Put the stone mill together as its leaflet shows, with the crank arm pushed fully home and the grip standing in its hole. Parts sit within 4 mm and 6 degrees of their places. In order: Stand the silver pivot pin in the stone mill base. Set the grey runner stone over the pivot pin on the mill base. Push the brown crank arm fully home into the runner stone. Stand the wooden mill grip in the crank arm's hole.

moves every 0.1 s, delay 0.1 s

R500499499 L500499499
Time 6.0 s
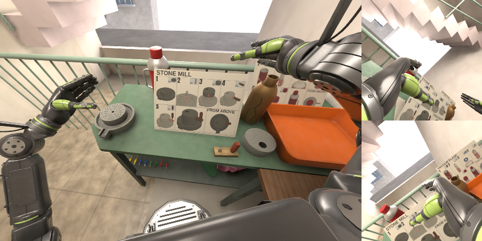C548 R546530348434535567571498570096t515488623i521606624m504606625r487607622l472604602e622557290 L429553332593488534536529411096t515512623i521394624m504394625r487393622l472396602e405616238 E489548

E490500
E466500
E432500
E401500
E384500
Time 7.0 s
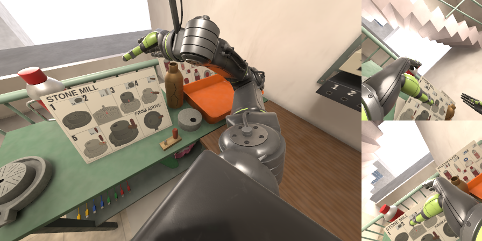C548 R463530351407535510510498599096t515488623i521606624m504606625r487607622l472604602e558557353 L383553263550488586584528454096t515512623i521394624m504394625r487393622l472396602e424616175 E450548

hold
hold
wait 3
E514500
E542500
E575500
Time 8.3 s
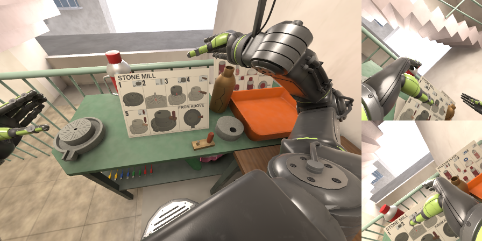C548 R527530354424535555558498581096t515488623i521606624m504606625r487607622l472604602e610557309 L414553318586488549550528418096t515512623i521394624m504394625r487393622l472396602e405616222 E479548

hold
hold
hold
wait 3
Lm500501500
Li498500500m500515500r500508501l500501501
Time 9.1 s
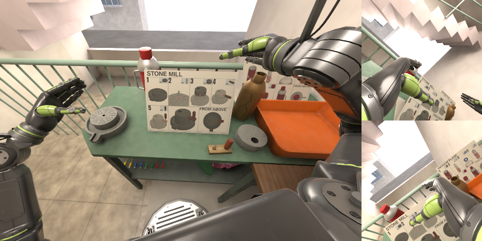C548 R538530351430535562566498575096t515488623i521606624m504606625r487607622l472604602e617557298 L422553327591488541542528414096t515512623i521394624m504394625r487393622l472396602e405616231 E485548

Li496500500m500547485r500538496l502520507
Li495500500m501554465r502563471l505552498
Lm502540454r502552451l507562471
Li498500500m502517465r502525452l505540452
Lr501504474l502512464
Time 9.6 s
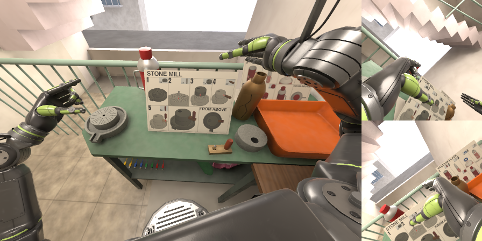C548 R538530351430535562566498575096t515488623i521606624m504606625r487607622l472604602e617557298 L422553327591488541542528414072t515512623i516396624m505454584r489459583l478458588e405616231 E485548

Ll500499483
hold
L505502500500501502500t500489501i500511501r500500498l500500497
L516507499498502504500
L529513498497504507500t500486501i500514501r500500499
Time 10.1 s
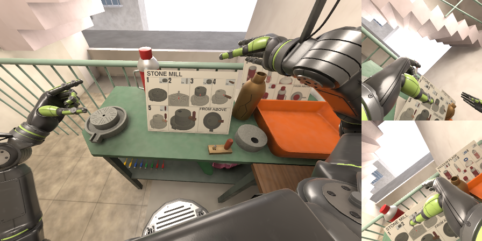C548 R538530351430535562566498575096t515488623i521606624m504606625r487607622l472604602e617557298 L424554327591490540541529413062t515506624i515402625m506457575r490460566l478461560e405616231 E485548

L539519498496506511500t500488500i500513500
L546522499496507513500t500487500i500513500
L549524499495507513500t500488500i500512500
L548523498495507513500t500488500i500512500
R499499500 L548523498495507513500t500490500i500512500
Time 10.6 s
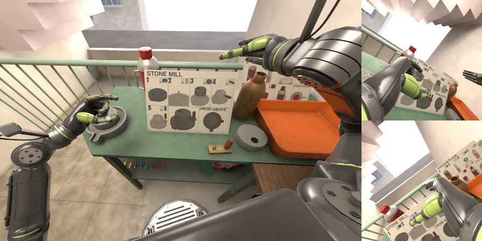C548 R538530351430535562566498575096t515488623i521606624m504606625r487607622l472604602e617557298 L447566326595513529525528407033t515487625i515422625m506457575r490460566l478461560e404616230 E485548

L549523499496508513500t500491500i500510500e505501516
L549524499496508513500t500491500i500505500e509502520
L549523499496508514500t500498499i500504499e511502523
L549523498495507514500t501486496i502517495m500500498r500499498l501499498
L549523498495507513500t500496499i500504499m500499500r500499500l501500500
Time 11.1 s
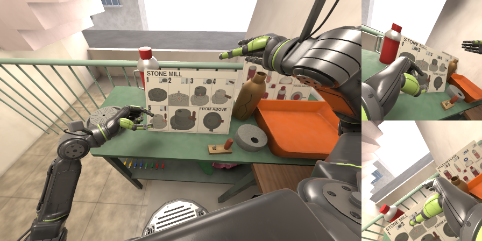C548 R538530351430535562566499575096t515488623i521606624m504606625r487607622l472604602e617557298 L474580326592538513504523403014t515475624i516434625m506457574r490460566l478461559e407616239 E485548

L549523499496507513500t501485496i501512496m500500498r500500498l501500499
L549523499496507514500t499505502i498491503m500500501r500500501l500500501
L549523498496507514500
L550523498496506514500
L551523498496506514500t500503501e522490533
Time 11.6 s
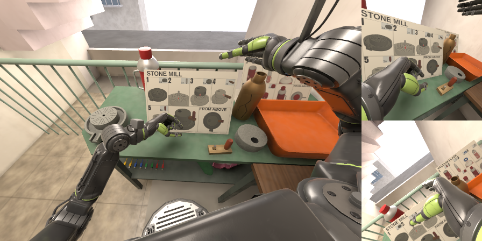C548 R538530351430535562566499575096t515488623i521606624m504606625r487607622l472604602e617557298 L501595325580560497486513402010t515471624i515436625m506457574r490459566l479461559e418616254 E485548

L550523497496505514500e514481538
L547522498496504514500i500499500e520483535
L539518498497503511500e528490525
L529513497498502508500
L517508498499501505500
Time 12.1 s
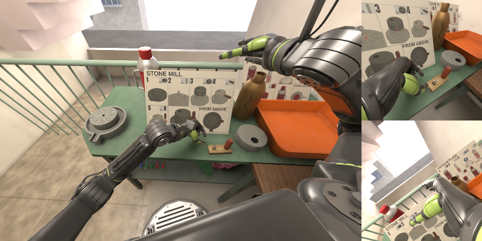C548 R538530351430535562566499575096t515488623i521606624m504606625r487607622l472604602e616557298 L525607324563576486476501403012t515473624i515434626m506457574r490459566l479461559e430610271 E485548

L507502499
hold
L499499499500500500500
L499499499
L502502498
L508508497
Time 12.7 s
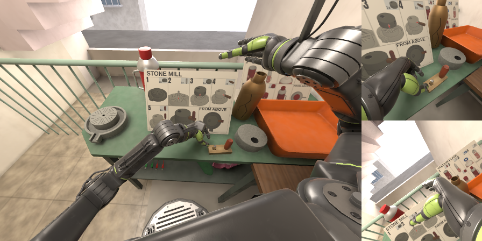C548 R538530351430535562566498575096t515488623i521606624m504606625r487607622l472604602e616558299 L528608324561578485476500403012t515473624i515434626m506457574r490459566l479461559e434609274 E485548

L513514496
L514515496
L513514496t500494500i500506500
L511513496
L507509497t500495500i501506500
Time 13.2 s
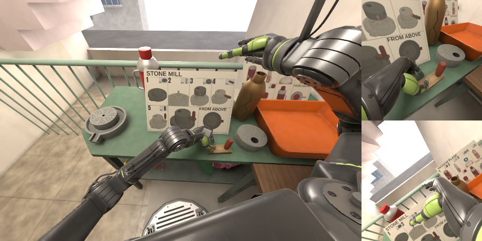C548 R538530351430535562566499575096t515488623i521606624m504606625r487607622l472604602e616557299 L534615322561578485476500403011t515472625i515435626m507457574r490459566l479461559e439612271 E485548

Lt500495500i501506500
Lt500495500i501506500
Lt500497500
Lt501496498i501505498m500500499
Lt501494497i501506497m500500497r500500497l500500497
